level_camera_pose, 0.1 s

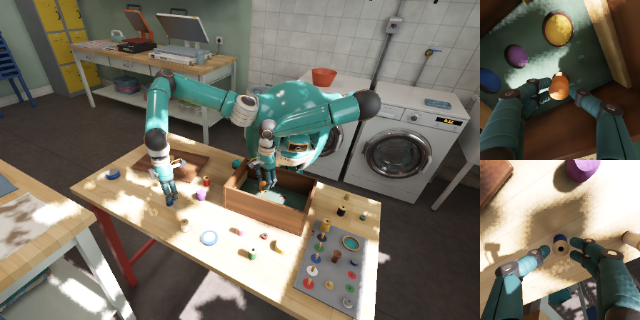R -247 629 642, 2 100 -2, 58 -3 -81, 30, tips 0 -24 145, 12 23 147, -12 23 147. L 114 620 711, 1 100 -2, -52 3 85, 23, tips 0 21 145, 12 -20 146, -12 -19 146. Base. Camera 679, 2 58 81, 100 -3 0
R438657410502600498558497419030t500500500i500500500m500500500 L528655428501600498448503585023t500500500i500500500m500500500 B500500500

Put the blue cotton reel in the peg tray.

R438660410502600498558497419029 L528658428501600498448503585008t500490497i500508498m500507498
